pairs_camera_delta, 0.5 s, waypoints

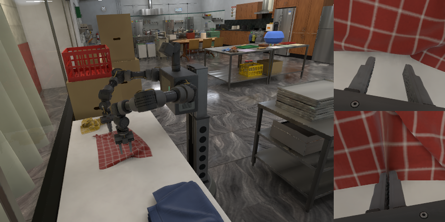R -448 151 1662, 13 95 29, -82 27 -51, 3. L -253 248 1299, 6 91 40, 94 -19 29, 46. Base. Camera 1604, -5 -92 -40

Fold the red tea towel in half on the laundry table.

R: position x=+36 y=-27 z=+53 rotation rx=+0.4 ry=+9.0 rz=+3.7 grip=+3 | L: position x=+0 y=-3 z=+7 | base forward=+0 left=+0 turn_left=+0.0
